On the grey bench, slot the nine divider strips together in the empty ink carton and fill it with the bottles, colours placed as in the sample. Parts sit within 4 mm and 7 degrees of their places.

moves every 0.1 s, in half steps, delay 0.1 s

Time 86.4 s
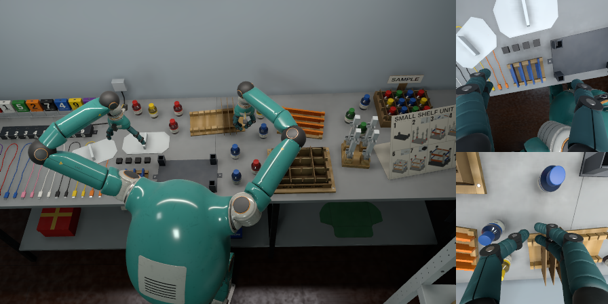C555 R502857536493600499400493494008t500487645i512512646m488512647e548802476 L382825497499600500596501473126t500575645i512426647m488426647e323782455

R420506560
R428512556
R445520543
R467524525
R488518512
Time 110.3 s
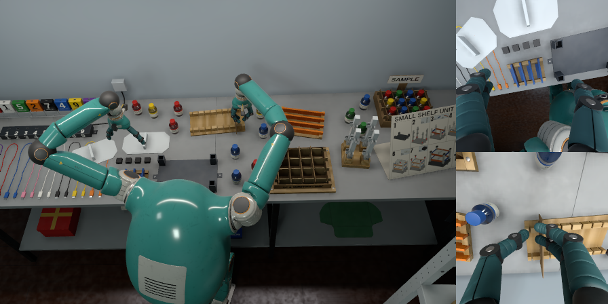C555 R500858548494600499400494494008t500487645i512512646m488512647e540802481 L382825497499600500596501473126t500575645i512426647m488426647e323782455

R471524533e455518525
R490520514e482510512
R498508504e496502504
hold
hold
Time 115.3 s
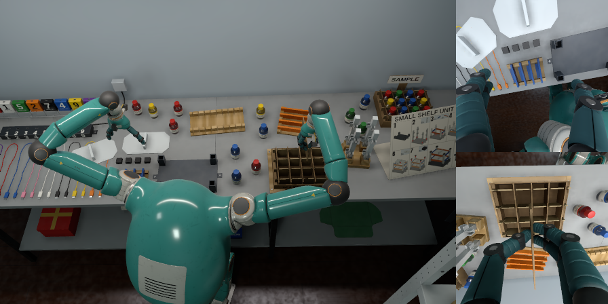C555 R571833484494600505400494499000t500492645i512507646m488507646e580800412 L382825497499600500596501473126t500575645i512426647m488426647e323782455

R574540432502502498500
R566546438
R553556449500502500500e493520448
R537556465
R518544482
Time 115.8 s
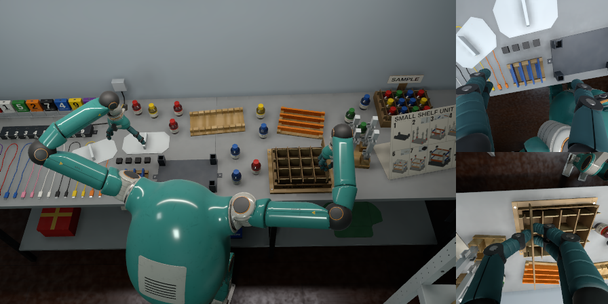C555 R589845467494600506400494500000t500492645i512507646m488507646e579805393 L382825497499600500596501473126t500575645i512426647m488426647e323782455

R506530494
hold
hold
hold
hold
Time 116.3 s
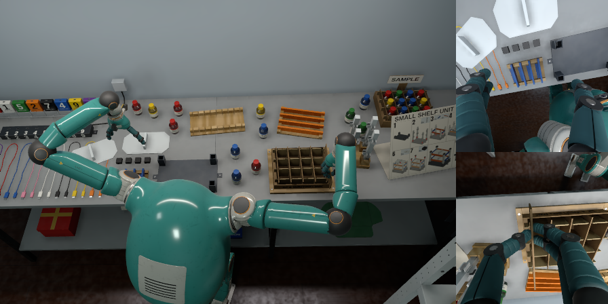C555 R592852464495600506400495501000t500492645i512507646m488507646e578806390 L382825497499600500596501473126t500575645i512426647m488426647e323782455

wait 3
R500500516
R501502532502500502500
R503502540
R501502538500498502500
R501508534500498502500
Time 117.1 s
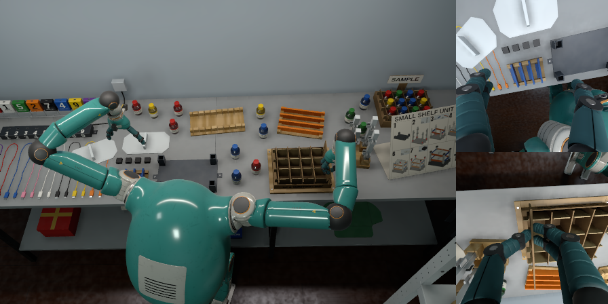C555 R592852470494600506400494501000t500492645i512507646m488507646e579805395 L382825497499600500596501473126t500575645i512426647m488426647e323782455

R501516526502500502500
R502524514
R500528502
R500524498
R500518498
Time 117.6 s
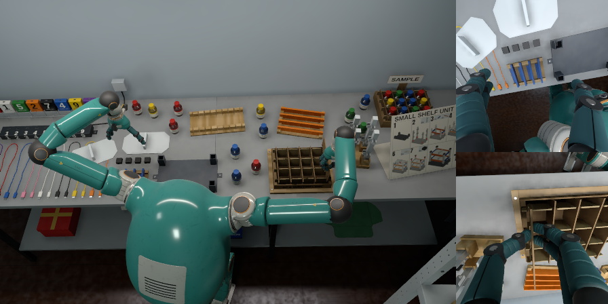C555 R592857476492599507400492500000t500492645i512507646m488507646e580804400 L382825497499600500596501473126t500575645i512426647m488426647e323782455

R500512496
R500506496
R500508498498500500500
R500512500496500500500
R500518502496500500500
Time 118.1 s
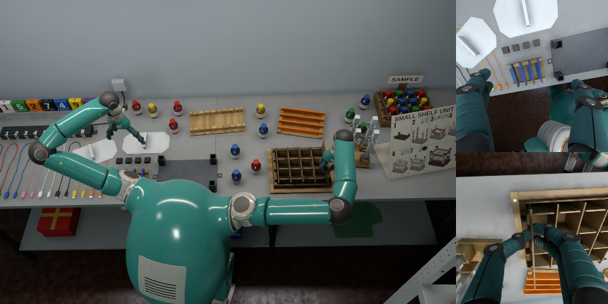C555 R592860475492599506400492500000t500492645i512507646m488507646e580805399 L382825497499600500596501473126t500575645i512426647m488426647e323782455

R500520504494500500500
R500522504494500500500
R500524502
R500524500
R500522500
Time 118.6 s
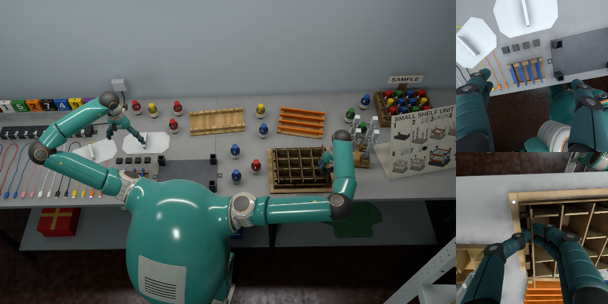C555 R592866476492600502400492500000t500492645i512507646m488507646e581805402 L382825497499600500596501473126t500575645i512426647m488426647e323782455

R500518500
R500512500
hold
R500502500
hold
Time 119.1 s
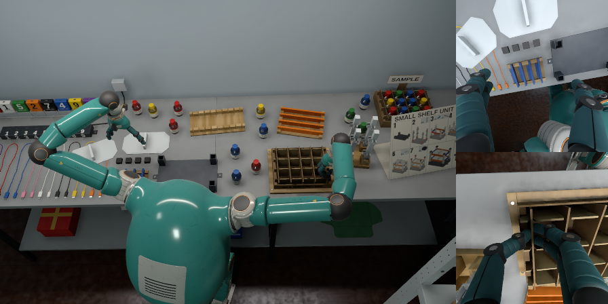C555 R592870476492600502400492500000t500492645i512507646m488507646e581805402 L382825497499600500596501473126t500575645i512426647m488426647e323782455

hold
hold
Le496510512
Le487530534
R500500502498500500500 Le483544550
L500502500e487546554
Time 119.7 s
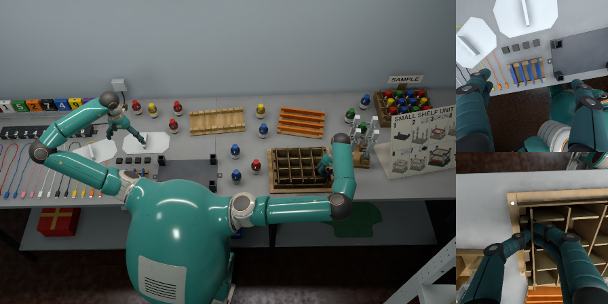C555 R592870476492600502400492500000t500492645i512507646m488507646e581805402 L382825497499600500596501473126t500575645i512426647m488426647e322785458

R500500500 Le493542550
Le497536542
Le499528534
L502500500
L502500500e502512518
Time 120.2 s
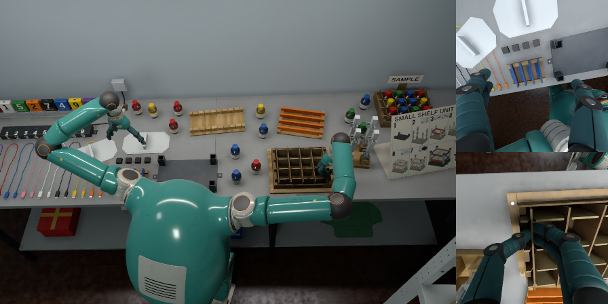C555 R592870476492600501400492500000t500492645i512507646m488507646e581805403 L382825497499600501596501473126t500575645i512426647m488426647e319796470

Le502512516
hold
hold
hold
Le502506512
Le502508514
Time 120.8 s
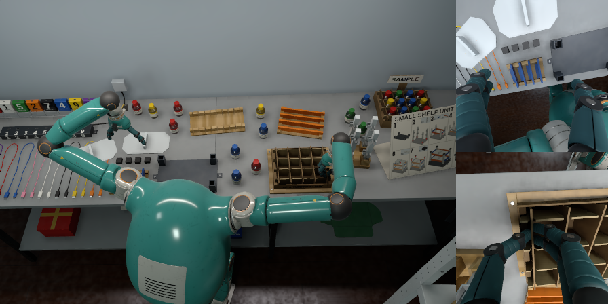C555 R592870476492600501400492500000t500492645i512507646m488507646e581805403 L382825497499600501596501473126t500575645i512426647m488426647e319798473

hold
hold
hold
hold
hold
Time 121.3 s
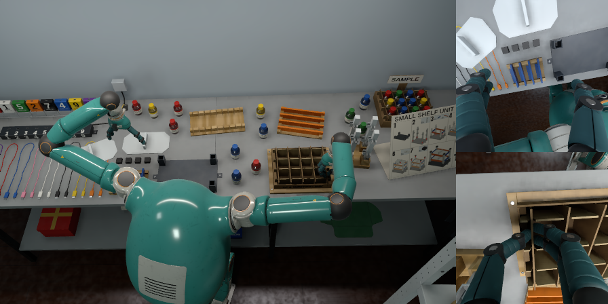C555 R592870476492600501400492500000t500492645i512507646m488507646e581805403 L382825497499600501596501473126t500575645i512426647m488426647e320799474

Rt500506497i500495498m500494497 L494506518500502502500t500492500i500508500m500508500
Rt500501500i500499500m500499500 L485514540500506502500t500488500i500512500m500512500
Rt500499500i500501500m500501500 L478524561500510500500t500489500i500512500m500512500
Rt500498500i500503500m500503500 L472530577500510500500t500491500i500511500m500511500
Rt500498500 L472532587500512500500t500493500i500511500m500511500
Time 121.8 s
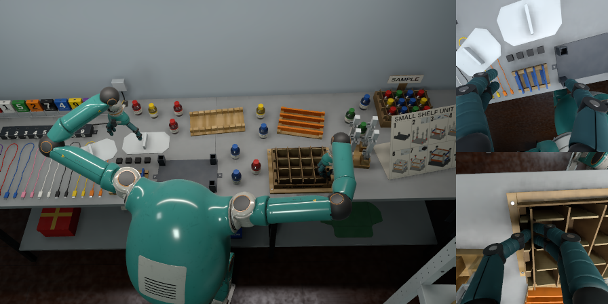C555 R592870476492600501400492500001t500491645i512509646m488509647e581805403 L378829508499600500595501468108t500564646i512438647m488438647e319800474

L474534591500514500500t500494500i500511500m500511500
Rt500498500m500502500 L476536591502516500500t500494500i500511500m500511500
L478536593502516500500t500494500i500511500m500511500
L479534595502516500500t500493500i500511500m500511500e523502539
R500496500t500499500i500501500 L483534596502518500500t500492500i500511500m500511500e527494541
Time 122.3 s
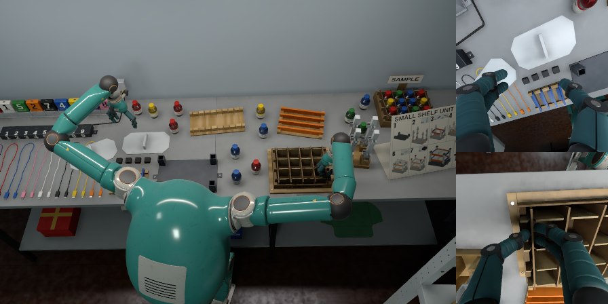C555 R592870476492600501400492500005t500488645i512511646m488511646e581805403 L372838533500600499590500455083t500554646i512454647m488454647e322801481

R498476500 L485534598502518500500t500491500i500512500m500512500
R492456500t500499500 L487534596502516502500t500491500i500512500m500512500
R466442501m500501500 L491534596502516502500t500491500i500512500m500512500
R438438504500500498500 L495534596502516500500t500491500i500505500m500505500
R414454504 L497534596502516500500t500489500i500505500m500505500
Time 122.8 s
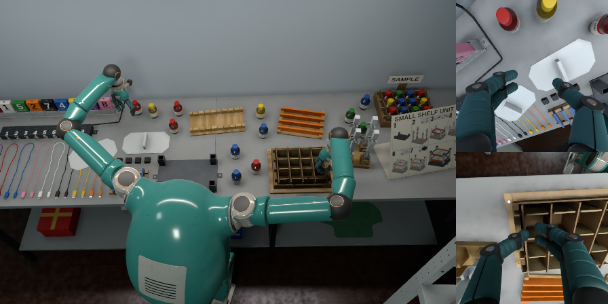C555 R587860476493600502400493500007t500487645i512511646m488512646e580804402 L368847559500600499581500442054t500542646i512470647m488470647e331802494

R398472503500500498500 L500532594502516500500t500488500
R394484503498500498500 L502530586502514500500t500497499i500504499m500504499e563510554
R392488505498500498500 L504526576502510500500t500488496i500511497m500511497
R392490505 L507516556502506500500t500497499i500502499m500502499
R392492503500500498500 L505512536502504500500t500488498i500507499m500507499
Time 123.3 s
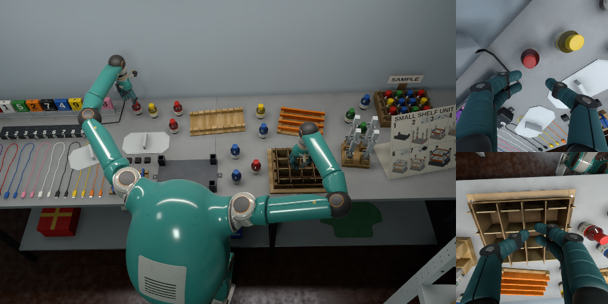C555 R559853477496600501400496500008t500487645i512511646m488512646e580803404 L368855583500600499574499432033t500528644i512478645m488478645e348805510

R392490503e497484550 L502504518t500501501i500495501m500495501
R390490503498500500500e494476560 Lt500501501
R392490505500500498500e488472570 L500500500
R392492503500500498500 Lt500502501
R392490503
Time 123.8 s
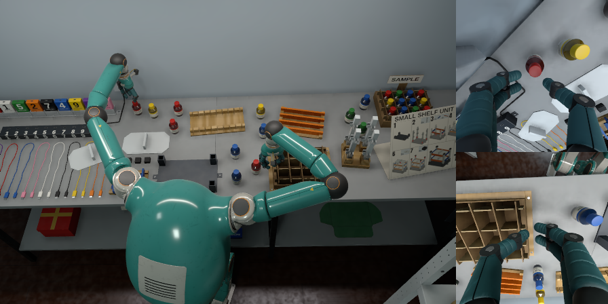C555 R528851478499600501400499500008t500487645i512511646m488512646e579797419 L368856586500600500573500432035t500526645i512475646m488475646e353807514

R394490505498500500500
R400492505498500498500
R410492504e454464577
R434494502
R460496501
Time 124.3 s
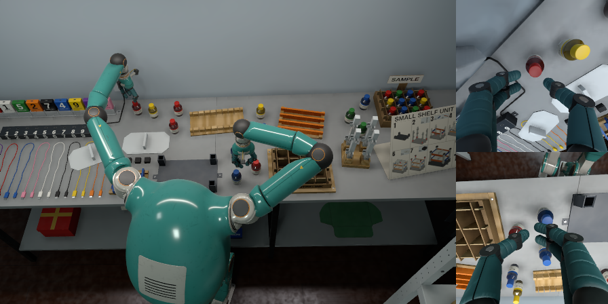C555 R501848478500600500400500500008t500487645i512511646m488512646e569788443 L368856586500600500573500432036t500527645i512474646m488474646e352807514

R482498502
hold
R500500500500500500500
hold
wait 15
L508510500
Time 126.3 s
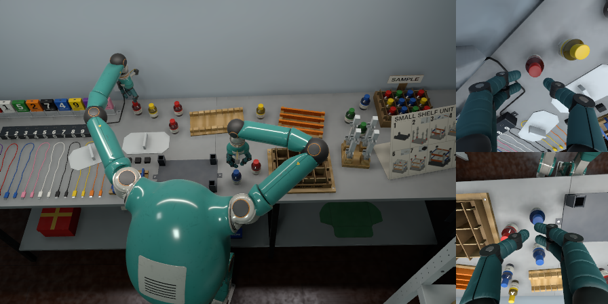C555 R498848478500600500400500500008t500487645i512511646m488512646e565786448 L368856586500600500573500432036t500527645i512474646m488474646e352807514

L516522500
L512532500
L504538500
L500534500
L500524500
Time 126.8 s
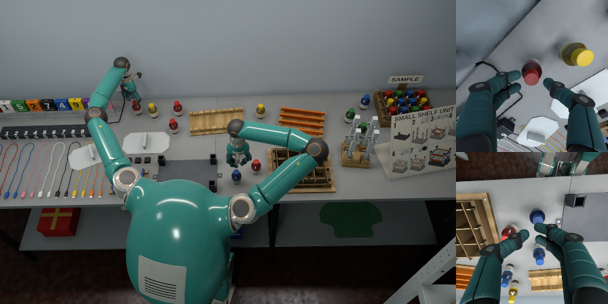C555 R498848478500600500400500500008t500487645i512511646m488512646e565786448 L371863586500600500573500432036t500527645i512474646m488474646e352809514

L500512500
hold
hold
hold
Lt500495500i500504500m500504500
hold
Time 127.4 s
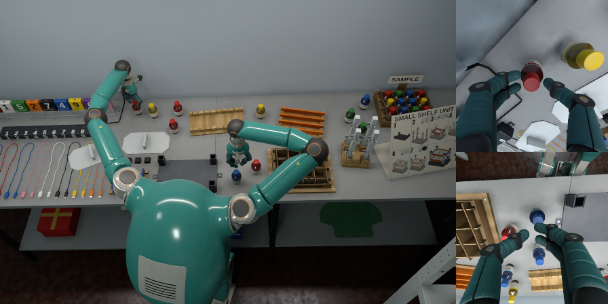C555 R498848478500600500400500500008t500487645i512511646m488512646e565786448 L371866586500600500573500432036t500527645i512474646m488474646e352810514

Lt500495500
Lt500495500i500504500m500504500
Lt500495500i500504500m500504500
Lt500495500
Lt500501500i500504501m500504501
Lt500501500i500504501m500504501
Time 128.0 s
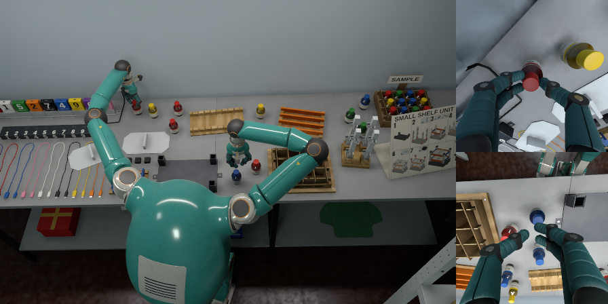C555 R498848478500600500400500500008t500487645i512511646m488512646e565786448 L371866586500600500573500432021t500519646i512481646m488481646e352810514

Li500499500m500504500
Lm500506500
Lt500498499i500502499m500502499
Lt500494499i500506499m500504499
Lt500493498i500508499m500504498
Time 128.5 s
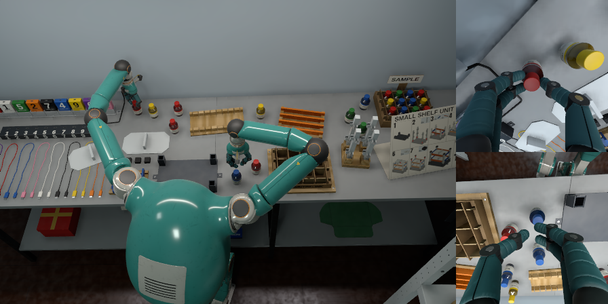C555 R498848478500600500400500500008t500487645i512511646m488512646e565786448 L370866586500600500573500432021t500521646i512481646m488484647e351810514

Lt500494498i500505499
Lt500494498
Lt500493497i500505498m500505498
L500488500t500492497i500506498
L500466500
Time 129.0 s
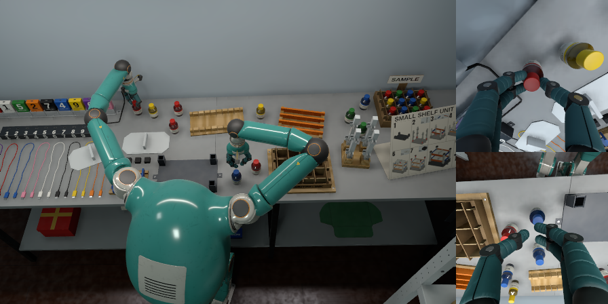C555 R498848478500600500400500500008t500487645i512511646m488512646e565786448 L371866586500600500573500432018t500519645i512484647m488485647e351810514

L502438498
L506412494
L513406476t500492497i500507498m500506498
L527420451498498500500t500491497m500507498
L536444429498496500500t500490496i500509497m500508497
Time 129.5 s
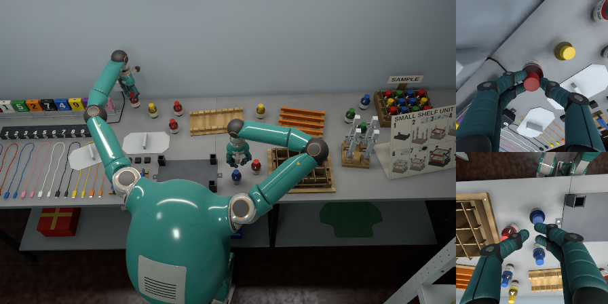C555 R498848478500600500400500500008t500487645i512511646m488512646e565786448 L372848584500600501573500431018t500519645i512484647m488485647e353804513

L544468413500494500500
L549486405500492500500t500489496e449484457
L551496403500490500500
L551500403498490500500
L551502403498492498500
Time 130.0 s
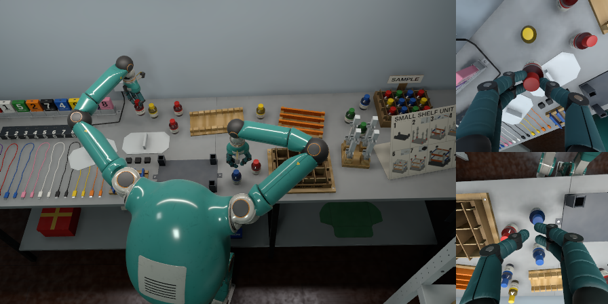C555 R498848478500600500400500500008t500487645i512511646m488512646e565786448 L384840560499600501577501436017t500519645i512484647m488485646e340799502

L551500403498492498500
L551498403498490498500
L553498403500490498500
L553500401500490498500
L549500405498492498500
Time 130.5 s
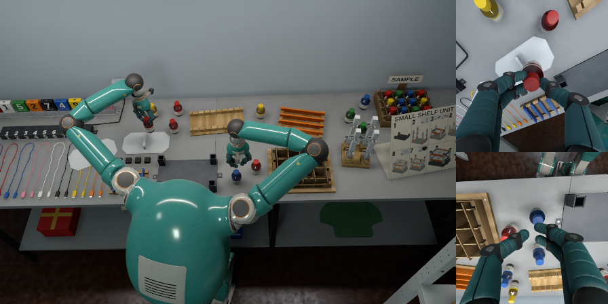C555 R498848478500600500400500500008t500487645i512511646m488512646e565786448 L397840533499600502582501443017t500519645i512484647m488485646e335798496

L546500413498492498500e508484500
L538498431498494500500e512482504
L527498451
L515500472498498498500
L506500490
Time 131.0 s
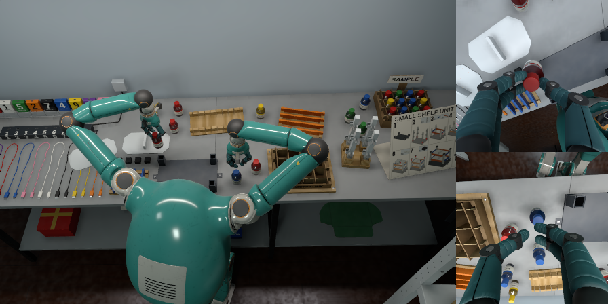C555 R498848478500600500400500500008t500487645i512511646m488512646e565786448 L408840512499600502585502448017t500519645i512484647m488485646e337794497

hold
hold
hold
B500498500
B500496500
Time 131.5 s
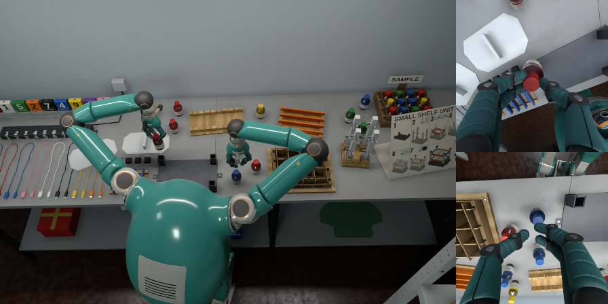C555 R498848478500600500400500500008t500487645i512511646m488512646e565786448 L409840511500600501586501449017t500519645i512484647m488485646e337794497

Lt500490497i500510497m500507498 B500493500
B499490500
B499487500
B499484500
B500481500
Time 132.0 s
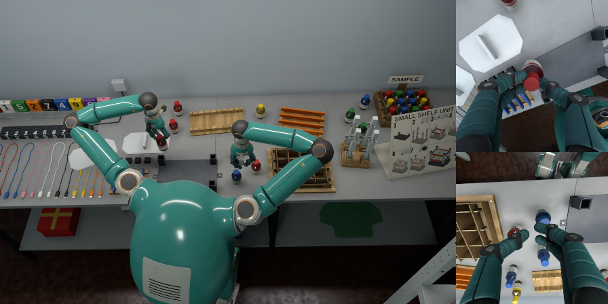C555 R502848477500600500400500500008t500487645i512511646m488512646e569786446 L414840509500600501586500449017t500519645i512484647m488485647e341794495

B500479499
B499477499
B499475500
B499472500
B499470500
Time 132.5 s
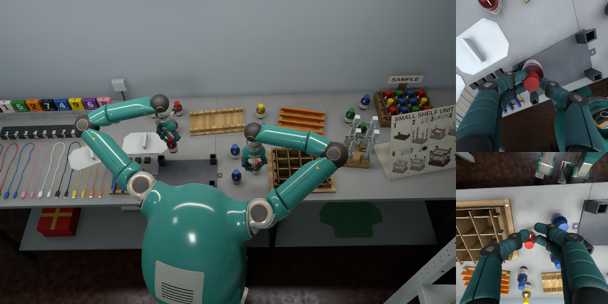C555 R515848473500600500400500500008t500487645i512511646m488512646e581786443 L426840505500600501586500449017t500519645i512484647m488485647e352794492

B498468500
B498467499
B499466499
B499464500
B499463500
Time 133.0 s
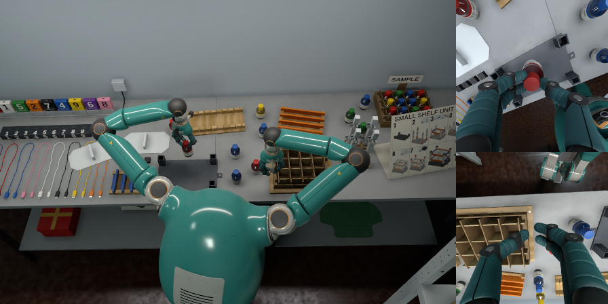C555 R532848467500600500400500500008t500487645i512511646m488512646e598786437 L443840500500600501586500448017t500519645i512484647m488485647e370794486

B498462499
B498462499
B498462500
B499462500
B499461500
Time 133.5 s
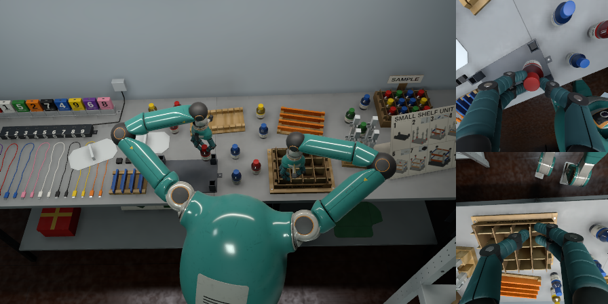C555 R553848460500600500400500501008t500487645i512511646m488512646e618786430 L464840493500600501586500448017t500519645i512484647m488485647e390794480

Li500510496 B499461499
B498462499
B498463500
B498465500
B499466500
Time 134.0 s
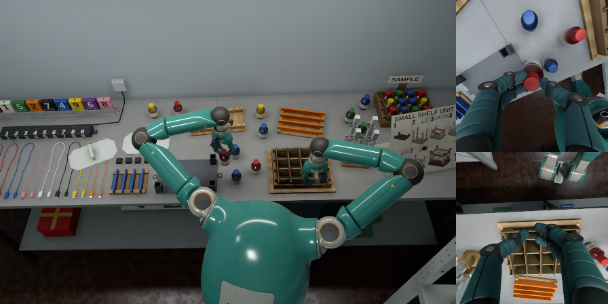C555 R573848453500600500400500501008t500487645i512511646m488512646e638786423 L484840486500600501586501448017t500519645i512484647m488485647e410794473

B499467499
B499468499
B499470500
B499472500
B499474500
